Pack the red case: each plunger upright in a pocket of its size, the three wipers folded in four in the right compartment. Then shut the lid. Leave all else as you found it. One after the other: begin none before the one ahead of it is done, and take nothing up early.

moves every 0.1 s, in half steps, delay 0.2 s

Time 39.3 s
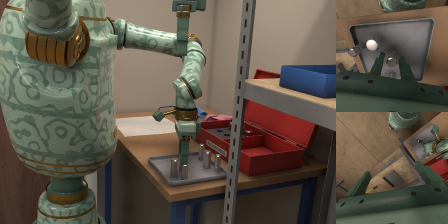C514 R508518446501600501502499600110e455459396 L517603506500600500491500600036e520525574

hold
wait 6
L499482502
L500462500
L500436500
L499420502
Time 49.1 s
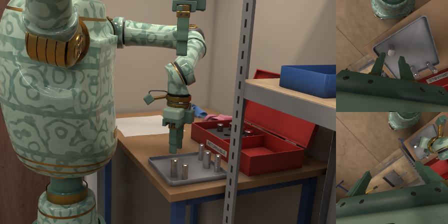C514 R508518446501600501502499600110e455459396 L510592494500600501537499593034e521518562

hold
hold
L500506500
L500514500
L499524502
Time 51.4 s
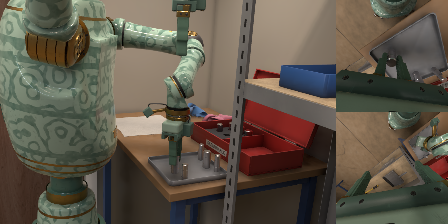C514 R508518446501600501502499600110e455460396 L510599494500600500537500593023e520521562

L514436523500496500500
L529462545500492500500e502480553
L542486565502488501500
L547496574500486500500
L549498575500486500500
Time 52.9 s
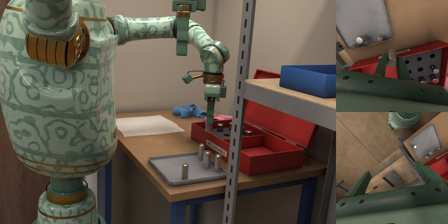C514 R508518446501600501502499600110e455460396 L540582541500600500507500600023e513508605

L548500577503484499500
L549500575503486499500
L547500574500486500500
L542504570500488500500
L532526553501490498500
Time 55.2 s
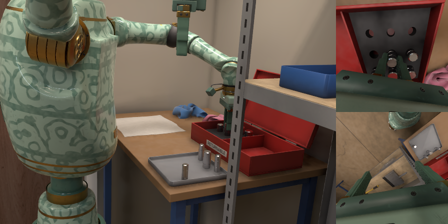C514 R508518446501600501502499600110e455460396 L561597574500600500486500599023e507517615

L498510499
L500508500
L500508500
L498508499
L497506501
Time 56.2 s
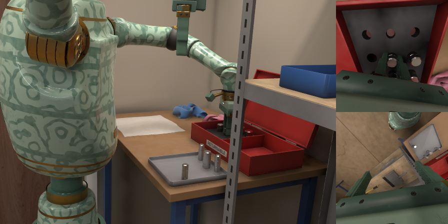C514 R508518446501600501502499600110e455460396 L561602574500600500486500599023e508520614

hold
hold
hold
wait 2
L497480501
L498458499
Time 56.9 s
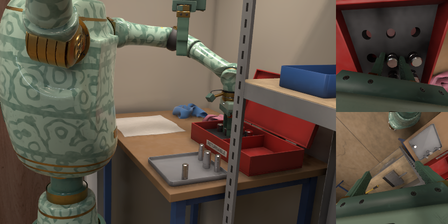C514 R508518446501600501502499600110e455460396 L561602574500600500486500599034e508520614

L499438497
L496428490
L485446463500506500500
L475474437500514500500
L467492423500518500500
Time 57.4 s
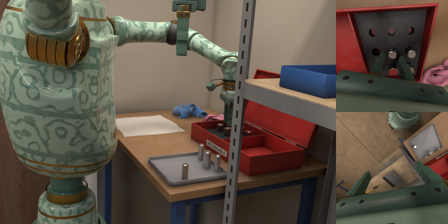C514 R508518446501600501502499600110e455460396 L561590573500600500486500599034e507513616

L463498417500516500500
L462498415499516502500
L462500415499518502500
L464500415500518500500
L462498415500518500500
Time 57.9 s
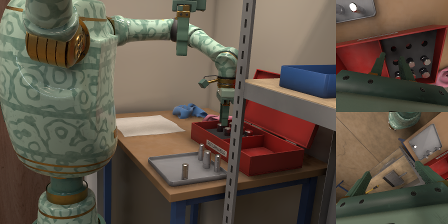C514 R508518446501600501502499600110e455460396 L552587553500600500500500600034e511511608

L464498415498516499500
L463500417497516501500
L462500415499518502500e519510441
L465500418500518500500
L469512428498514499500
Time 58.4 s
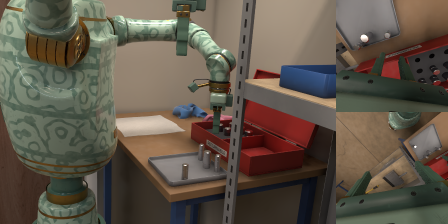C514 R508518446501600501502499600110e455460396 L542587530500600500517500599034e518511594

L474526443498512499500
L485536470
L494540489
L500526500
hold
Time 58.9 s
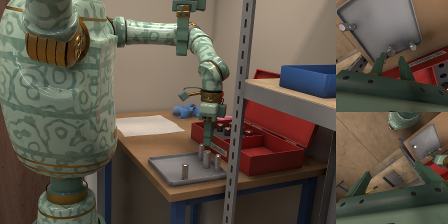C514 R508518446501600501502499600110e455460396 L535592513500600500529500596034e521516580

hold
hold
hold
L500506500
L501514498
L501524498
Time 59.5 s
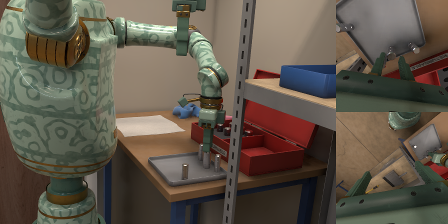C514 R508518446501600501502499600110e455460396 L535596513500600500528500596034e521518580

L500530500
L497528501
L499520502
L500508500
hold
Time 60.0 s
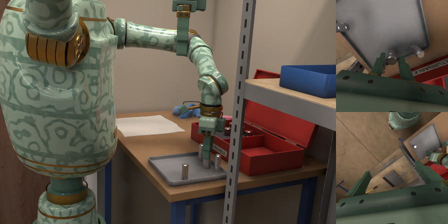C514 R508518446501600501502499600110e455460396 L536602513500600500528500596034e521522578

hold
hold
L500500500500500500466
hold
hold
hold
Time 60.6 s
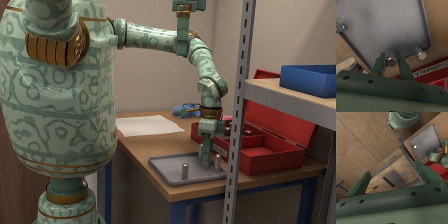C514 R508518446501600501502499600110e455460396 L536603513500600500528500596034e521523578

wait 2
L497482501
L497460501
L500438500
L502422501
L504422506
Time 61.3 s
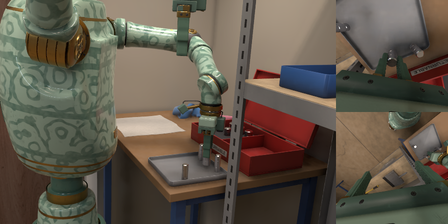C514 R508518446501600501502499600110e455460396 L536599513500600500528500596023e521520579

L508432517500498500500
L521458537500490500500
L535480556500484500500
L543494568502482501500e489506552
L543498573502482501500e488506549
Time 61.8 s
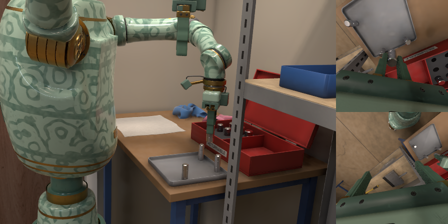C514 R508518446501600501502499600110e455460396 L538582517501600500525500597023e520509584

L543500573500482500500
L543500573500482500500
L543500573500482500500
L545500573500482500500
L544500571502482501500
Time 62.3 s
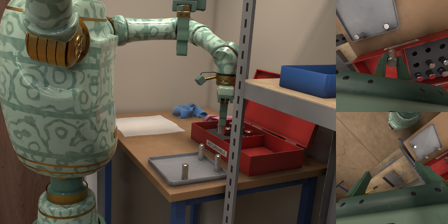C514 R508518446501600501502499600110e455460396 L550582536500600500509500600023e516510597

L544500571503482499500
L542500570501482498500
L537506566500484500500
L526528546500488500500
L515550526
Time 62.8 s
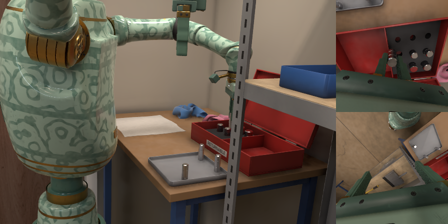C514 R508518446501600501502499600110e455460396 L562582555500600500492500600023e513510605

L506552511501498498500
L499542502
L498522499
hold
L498498499
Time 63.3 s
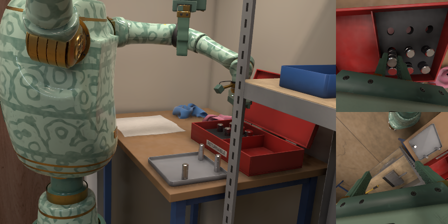C514 R508518446501600501502499600110e455460396 L566593562500600500486500599023e513517606

hold
hold
L500500500
hold
L500500500
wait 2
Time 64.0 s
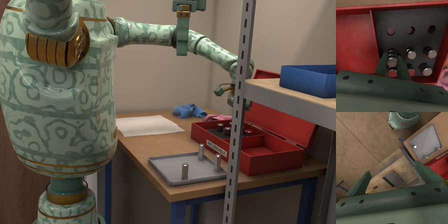C514 R508518446501600501502499600110e455460396 L566594562500600500486500599023e513517605

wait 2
L500500500
L500504500
L498508499
L498510499
L500510500
L500508500
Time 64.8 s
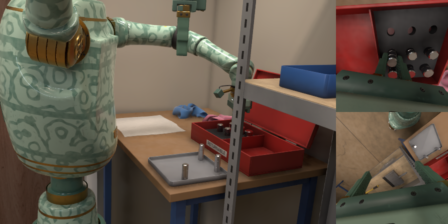C514 R508518446501600501502499600110e455460396 L566596562500600500486500599023e513518605

L498508499
L498510499
L500510500
L500510500
L498508499
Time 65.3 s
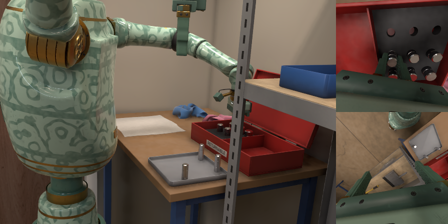C514 R508518446501600501502499600110e455460396 L566599562500600500486500599023e513520605

L498508499
L500506500
hold
hold
L497500501500500500511
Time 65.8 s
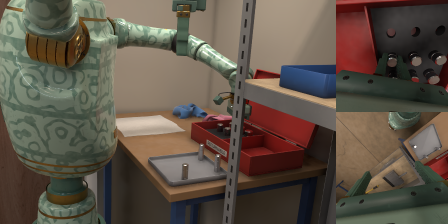C514 R508518446501600501502499600110e455460396 L566602562500600500486500599023e513522604

hold
hold
hold
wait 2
L500480500
L500458500
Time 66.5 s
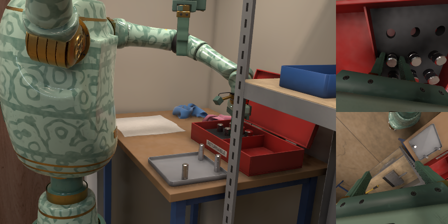C514 R508518446501600501502499600110e455460396 L566602562500600500486500599034e513522604

L497436497
L489428489500500500496
L469448470500502500500
L449476450502504501500
L440492438502504501500
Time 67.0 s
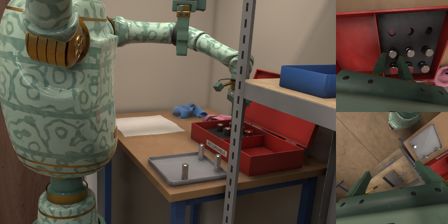C514 R508518446501600501502499600110e455460396 L565588560501600500486500599030e513515606

L435498433499504502500
L431500432499506502500
L433500433
L433498433500504500500
L434500435498506499500
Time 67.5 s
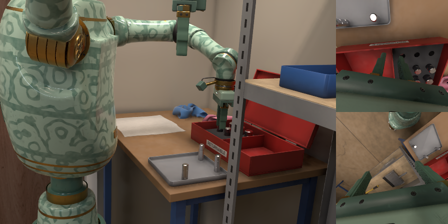C514 R508518446501600501502499600110e455460396 L548587543500600501491499600030e514512604

L444512444
L456528455499504502500
L473538476
L491540492
L498524499
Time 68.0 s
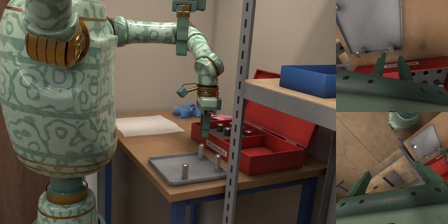C514 R508518446501600501502499600110e455460396 L533591529500600501495499600030e517514596

hold
L498500499
hold
hold
L499506502
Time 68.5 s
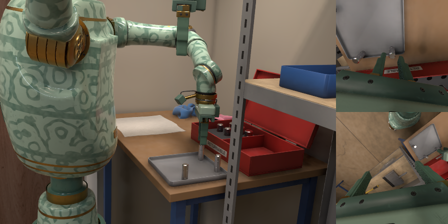C514 R508518446501600501502499600110e455460396 L533596528500600500495500600030e518518594

L499514502
L497524501
L497530501
L497528501
L500520500
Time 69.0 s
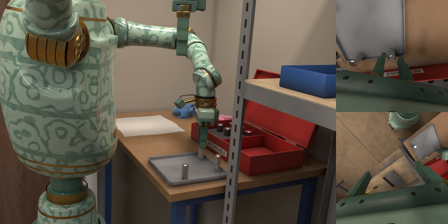C514 R508518446501600501502499600110e455460396 L532600528500600500495500600030e518520594

L500510500
hold
hold
L498498499500500500470
hold
hold
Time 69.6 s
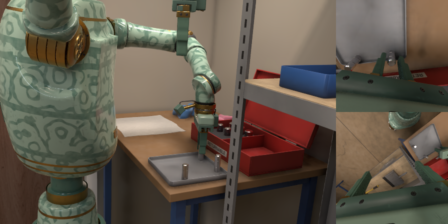C514 R508518446501600501502499600110e455460396 L533603528500600500495500600030e517522593

hold
hold
hold
L500480500
L500460500
L500436500
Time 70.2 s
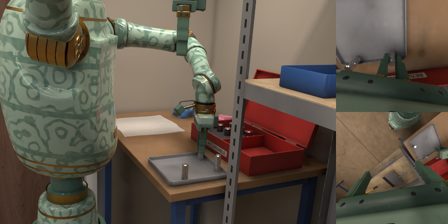C514 R508518446501600501502499600110e455460396 L532603528500600501495499600017e518522593

L501420503e496458514
L502420512
L505434524
L510460548500498500500
L513484571
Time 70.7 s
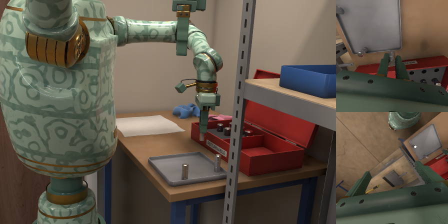C514 R508518446501600501502499600110e455459396 L533585530500600500495500600017e517513597

L517498583500498500500
L518500586
L517500588502498501500
L517500588
L518500586500498500500
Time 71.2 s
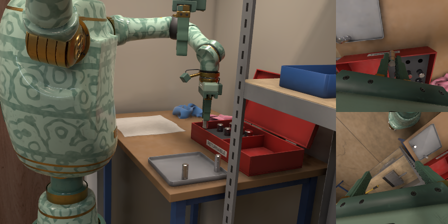C514 R508518446501600501502499600110e455460396 L537582550500600500493500600017e509509612

L519500588
L516502585501498498500
L516508581
L512528559502498501500
L507548535
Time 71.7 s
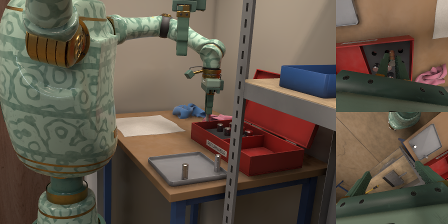C514 R508518446501600501502499600110e455460396 L542583573500600499492501600017e498508626

L503552514
L501542503
L498522499
L498506499
hold
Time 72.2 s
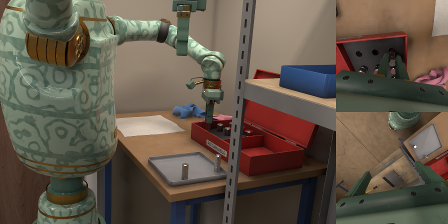C514 R508518446501600501502499600110e455460396 L543594580500600500491500600017e496513628

hold
L498500499
hold
L498500499
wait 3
L498502499
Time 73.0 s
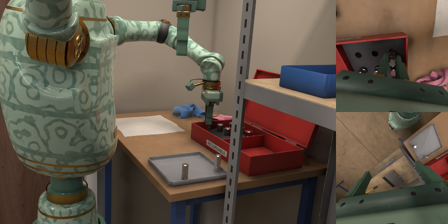C514 R508518446501600501502499600110e455460396 L543594580500600500491500600017e496514628

L498504499
L500506500
L500508500
L500510500
L498510499
L498510499
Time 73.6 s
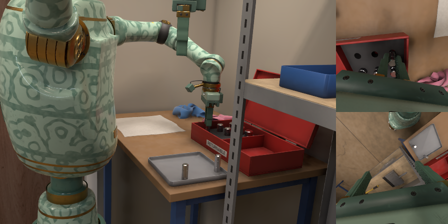C514 R508518446501600501502499600110e455460396 L543596580500600500491500600017e496515628

L498510499
L500510500
L500510500
L500510500
L498510499
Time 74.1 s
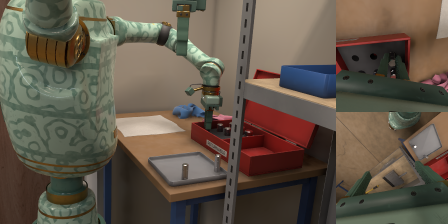C514 R508518446501600501502499600110e455460396 L543599580500600500491500600017e497517627

L498508499
L500506500
L500504500
hold
hold
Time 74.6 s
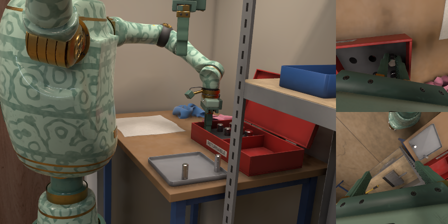C514 R508518446501600501502499600110e455460396 L543602580500600500491500600017e497518627

L498500499500500500511
hold
hold
hold
hold
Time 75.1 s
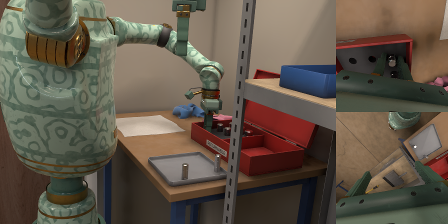C514 R508518446501600501502499600110e455460396 L543602580500600500491500600028e497518627

hold
L500480500
L500458500
L501438498
L500428489500500500503
L500448465500498500500
L499474436500496500500
